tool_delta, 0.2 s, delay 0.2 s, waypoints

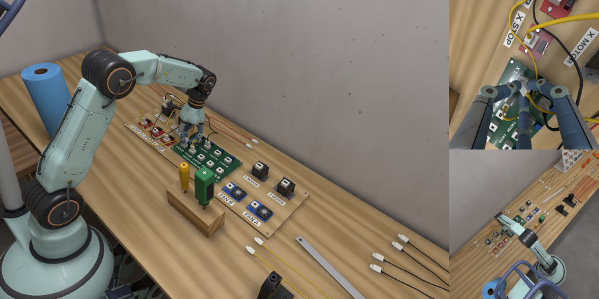R -115 771 869, -24 96 -16, 65 28 71, 15, tips 0 -14 147, 14 8 147, -14 8 147. Base. Camera 1679, 3 69 73, 100 -4 0

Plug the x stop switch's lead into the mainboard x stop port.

R500499501499500500485t500518490i477486484m522487486 B500500500
